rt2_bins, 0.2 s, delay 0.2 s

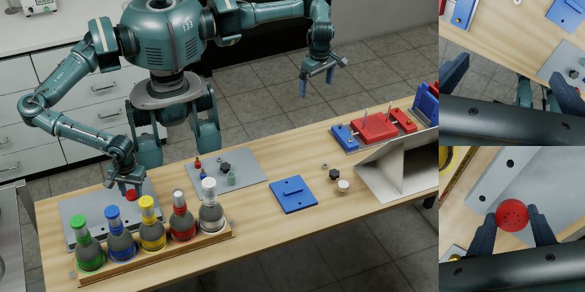R 430 -252 917, 0 1 -100, -55 -83 -1, 43. L 371 420 1119, 1 0 -100, 29 -96 1, 110. Base. Camera 1576 -302 2169, -69 22 -69, 33 94 -3

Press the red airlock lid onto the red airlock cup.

0 146 145 157 128 128 128 178 128 128 128 128 128 128 0 128 128 128
